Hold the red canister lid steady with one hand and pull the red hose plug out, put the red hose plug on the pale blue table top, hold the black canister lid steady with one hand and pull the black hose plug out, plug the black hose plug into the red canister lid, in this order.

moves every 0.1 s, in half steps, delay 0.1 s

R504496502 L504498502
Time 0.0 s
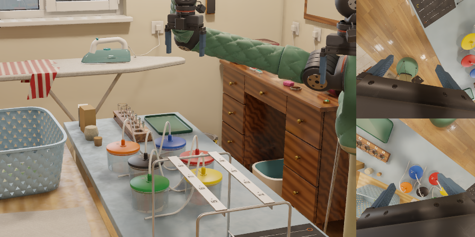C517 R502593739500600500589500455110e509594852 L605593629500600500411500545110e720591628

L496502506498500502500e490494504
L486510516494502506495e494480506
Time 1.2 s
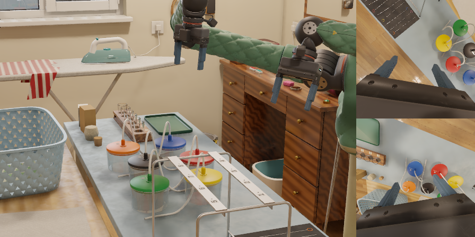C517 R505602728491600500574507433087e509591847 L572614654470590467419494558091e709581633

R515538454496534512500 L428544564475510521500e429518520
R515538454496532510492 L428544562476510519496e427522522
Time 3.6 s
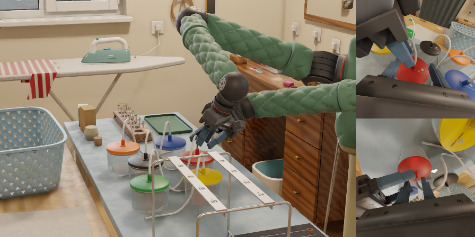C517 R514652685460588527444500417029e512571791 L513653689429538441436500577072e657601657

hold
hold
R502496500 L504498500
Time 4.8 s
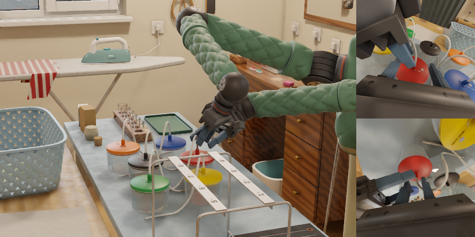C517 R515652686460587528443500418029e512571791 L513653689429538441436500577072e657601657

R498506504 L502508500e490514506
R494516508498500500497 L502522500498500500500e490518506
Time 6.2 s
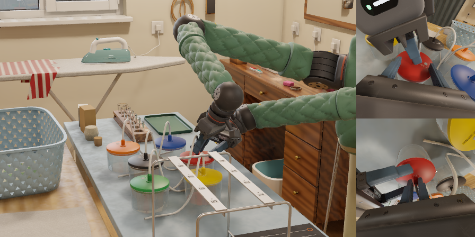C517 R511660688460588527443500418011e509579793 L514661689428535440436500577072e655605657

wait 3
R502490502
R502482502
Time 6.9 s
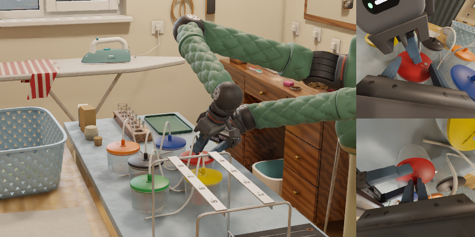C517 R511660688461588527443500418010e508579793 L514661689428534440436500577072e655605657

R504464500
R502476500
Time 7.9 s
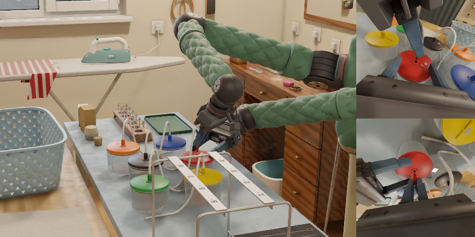C517 R511654688460588527443500418010e509578794 L514661689428534440436500577072e655606657

R506440510488506486500 L514472510504504494500e506486496
R510420516484508482500 L525454523504510494500e516470490
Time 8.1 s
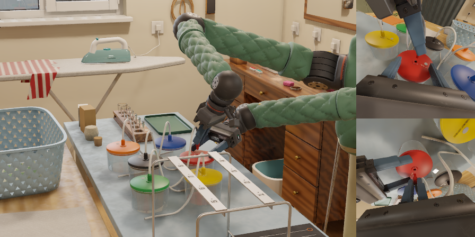C517 R511651688463589526443500418010e509578796 L514661689428536441436500577072e656605657

R515418528481510478500 L545446537504516492500e528462483
R517436542479512475500 L559448550504522490500e537464477
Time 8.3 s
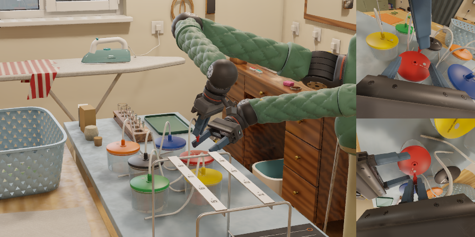C517 R511643690470593522440500420010e508577802 L515657691427538443439500579072e658601656

R514468560479512473500 L565450556504524488500e541464475
R514498574479510473500 L561452556504524488500e539464479
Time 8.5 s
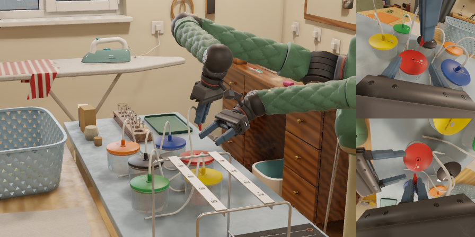C517 R513636694479597515437499422010e507579811 L521651696424541450445501584072e663596653

R512524586481510474500 L557454551504522490500e536466483
R514534588483510476500 L549460545502518492500e528472489
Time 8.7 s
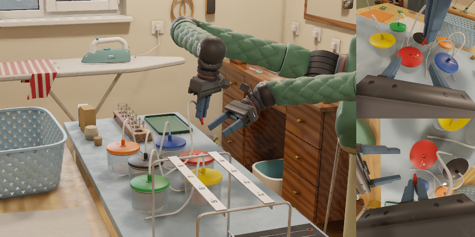C517 R514636702489599508434499425010e506585823 L528646703422546457453502588072e667591650

R516540592481510476500 L539468531502512494500e522478491
R516538592481510476500 L527478521502508496500
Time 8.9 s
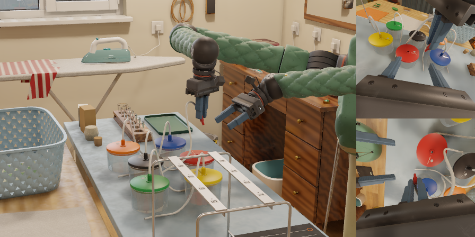C517 R515640711498600502431500427010e505594835 L533642707421548463459503591072e671587649

R516538592481510476500 L514486510
R514538590483510476500 L506494502500502500500
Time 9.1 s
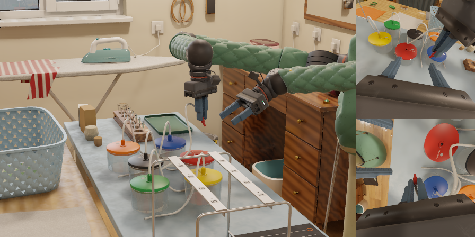C517 R516644721507600494429501430010e507605849 L536640710420550466462502592072e673585648

R514538590483510476500
R514538588483510478500
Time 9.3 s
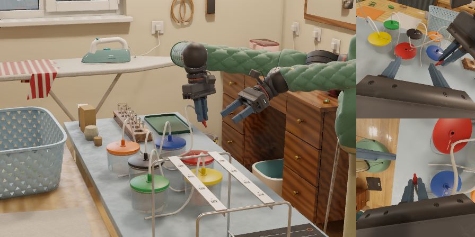C517 R517648731516598487426503432010e510616862 L536639710420550466463502593072e674585648

R510544586481510478500e560606598
R502548578481510476500e564606586
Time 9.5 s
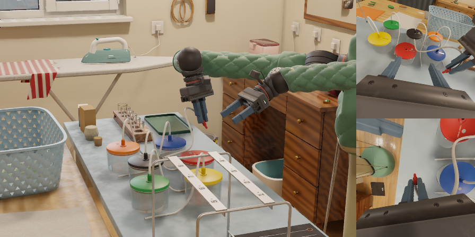C517 R518653740523595480424505435010e516627874 L536640710420550467463502593072e674585648

R494552560483508476500e558588569
R489558544483508478500e553568555
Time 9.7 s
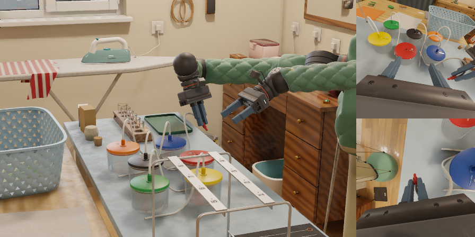C517 R518658748531591472422507438010e523639884 L536639710420550467463502593072e674585648

R481562528485508480500e541550539
R476560519484508482500e533540529
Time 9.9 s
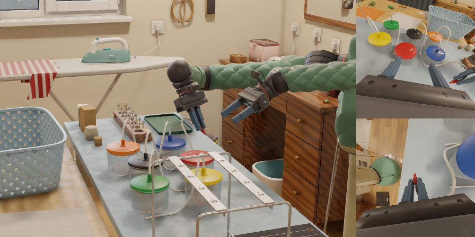C517 R517665753538586466421510439010e529647890 L536640710420550467463502593072e674585648

R478552511486508486500e524528519
R486542508490506490500e514516510
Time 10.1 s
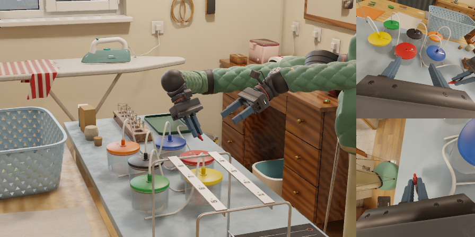C517 R514671755543581460420513441010e533652894 L536640710420550467463502593072e674585648

R494528504e504506502
R500522504500500498519
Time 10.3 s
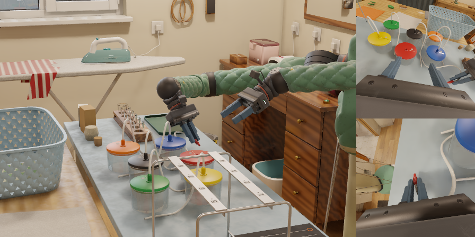C517 R512676756545577456420514442010e535655895 L536640710420550467463502593072e674585648

R502508502500500500500
hold
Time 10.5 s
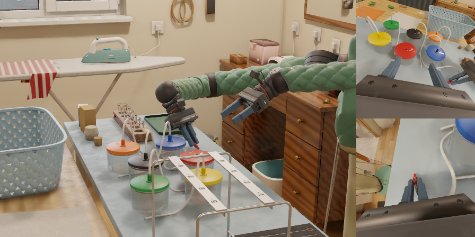C517 R512679756546577456420515442010e535655896 L536640710420550467463502593072e674585648

hold
hold
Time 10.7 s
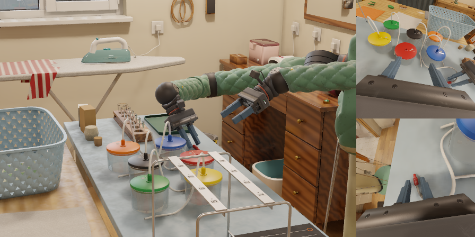C517 R512679756546577455420514442030e535655896 L536640710420550467463502593072e674585648

L504496502
hold
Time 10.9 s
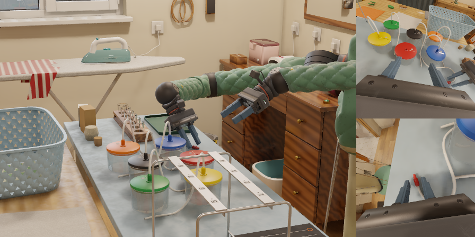C517 R512679757546577455420514442029e535655896 L536640710420550467463502593072e674585648

hold
hold
R502482502
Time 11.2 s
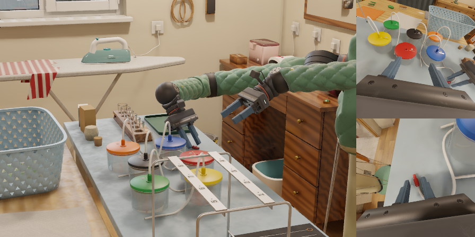C517 R512679756546577455420514442029e535655896 L536640710420550467463502593072e674585648

R500462504
R496436506508506502500e484486488
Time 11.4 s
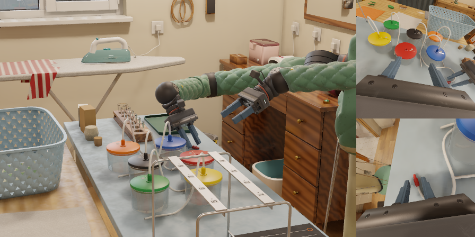C517 R512678756546577455420514442029e535655896 L536640710420550467463502593072e674585648

R496416508516512504500e478474485
R496402508520516505500e473466479
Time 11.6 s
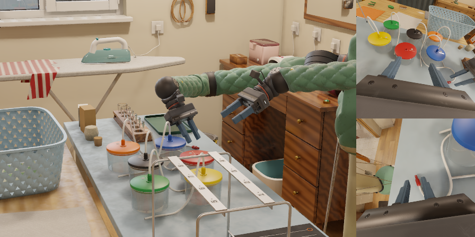C517 R511672757545578456419515444029e534654895 L536640710420550467463502593072e674585648

R494396506522518505500e467456475
R490396500524520507500e459448465
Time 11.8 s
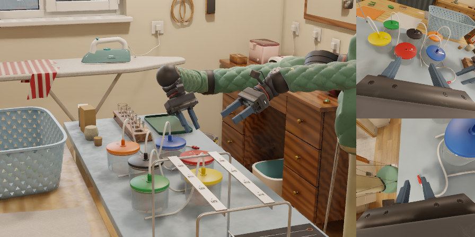C517 R510663758541582459415517450029e532651893 L536639710420550467463502593072e674585648

R488402488526520507500e451436455
R479418465526522507500e444422439
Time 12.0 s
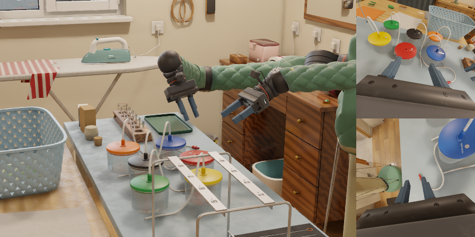C517 R509652758536586464411519458029e528646890 L536640710420550467463502593072e674585648

R469438441526522507500e438408424
R464464423526522507500e438402410 L502498500
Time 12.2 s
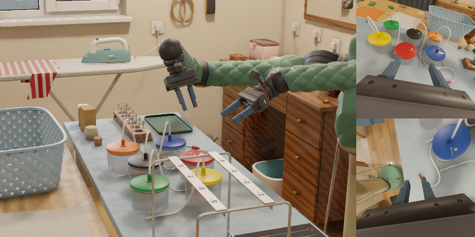C517 R507643755531590469408521467029e523638884 L536639710420550466463502593072e674585648

R460482413524520507500 L500498498
R458490409522520507500 L490496492500502500500
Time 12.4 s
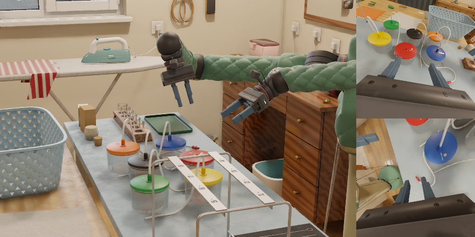C517 R503639747527593476405521477029e516628875 L536640710420550467463502593072e674585648

R460494409522518507500 L478496485500504498500
R460494409522518507500 L457496471502506498500e486510506
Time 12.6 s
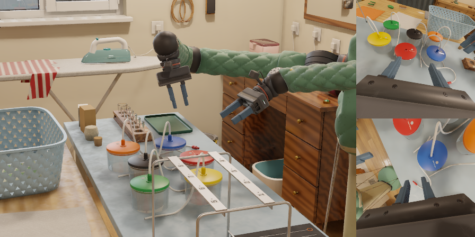C517 R498638737523596482403521486029e511619865 L535640709420550467463502593072e674585648

R458492409522520507500e469414381 L439498458502508496500e482512508
R458492409522520507500e477418377 L429498448502510496500e478516509
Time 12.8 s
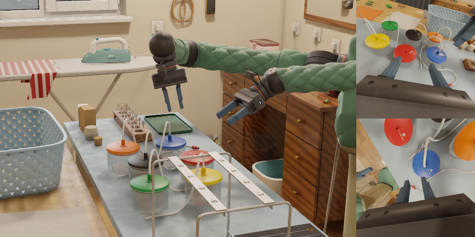C517 R494638727520597489402520494029e508610854 L530640706420551469465502594072e673585648

R458490409522520507500e481426369 L423498444502512496500e474518513
R460492411522518507500e489436368 L421498444502512496500e468518517
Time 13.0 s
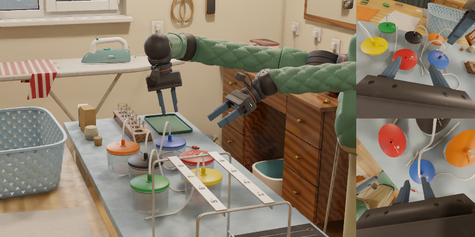C517 R489637716518598496402518503029e505601841 L523640701420553472468502595072e672586649

R460490411520518507500e495442362 L421498446502512496500e461518523
R460490409522518507500e502450354 L419498446502512496500e455522529
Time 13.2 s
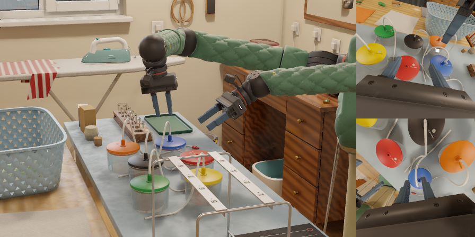C517 R484637707516599503402515511029e504594828 L514640694420554476473502596072e669587650

R460490409522520507500e508456344 L419502448502512496500e449526533
R460494409524520509500e516466338 L421510458502512496500
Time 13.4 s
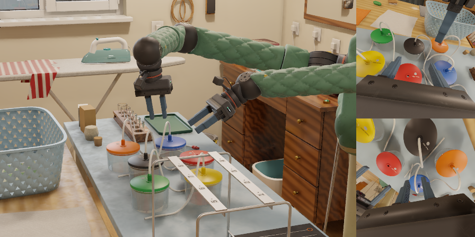C517 R480636697514598510403512519029e505588814 L505641688420556480477501597072e666588653

R462498415522518509500e522480341 L427516468500512496500
R470514429520516507500e524496355 L431522478500510496500
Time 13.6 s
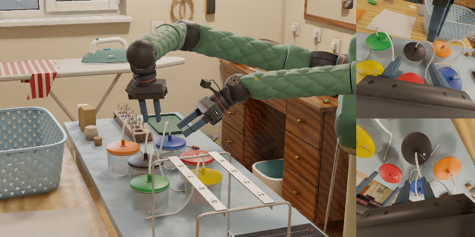C517 R476635687513598518404508528029e506583799 L496642683420558484481501598072e661590656

R477534447518516506500 L434526488502510498500
R489554476512510504500 L436532496502510498500
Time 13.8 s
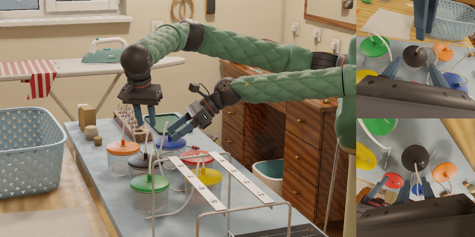C517 R472637678512596525406503534029e509581785 L488645680421559487485501599072e656593660

R500564500 L442534499500508498500
R504556512 L456528503500506498500
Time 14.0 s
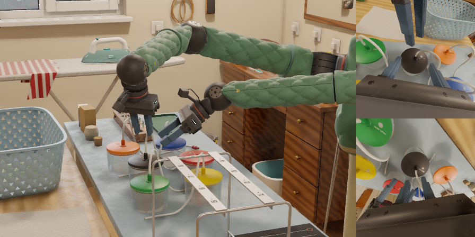C517 R470642674512595529408500538029e510583778 L481648679421560491489500599072e650598664

R506536512 L472516503500504498500
R508516506 L488506500
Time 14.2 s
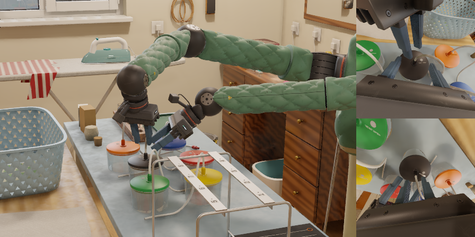C517 R470649676512595529407500538029e509586779 L475652679421561493491500600072e645604667

hold
hold
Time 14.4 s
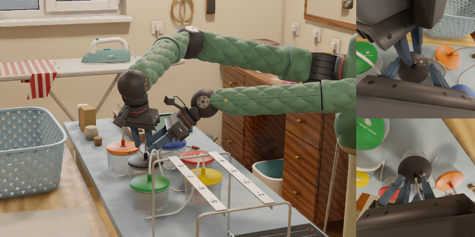C517 R471652676512595529407500538029e509587780 L473653678422562494492500600072e644606669

hold
hold
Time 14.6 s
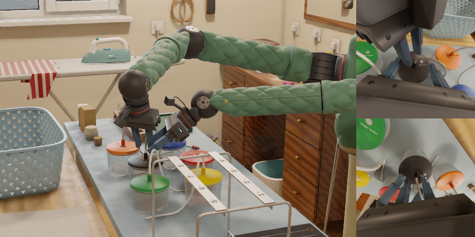C517 R471652676512595529407500538029e509587780 L474653678422562494492500600072e644606669

hold
R502496504
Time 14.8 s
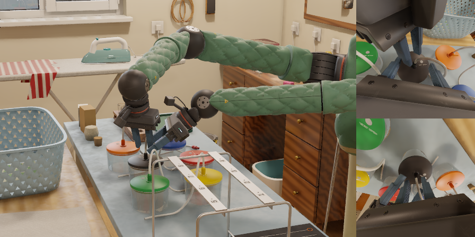C517 R471652676512595529407500538029e509587780 L473653678422562494492500600072e643606669

hold
R502494502
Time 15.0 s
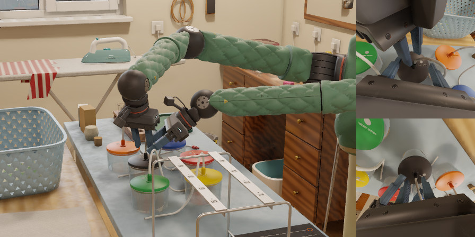C517 R471652676512595529407500538029e509587780 L473654679422562494492500600072e643606669

hold
L504496502
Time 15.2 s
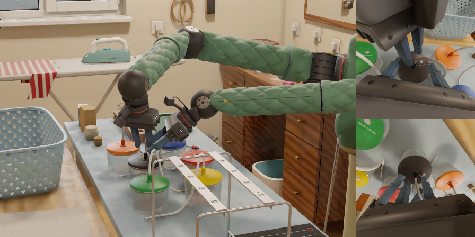C517 R471652677512595529407500538029e509587780 L473654678422562494492500600072e643606669

hold
R504502504 L504502504
R506512506 L504514502
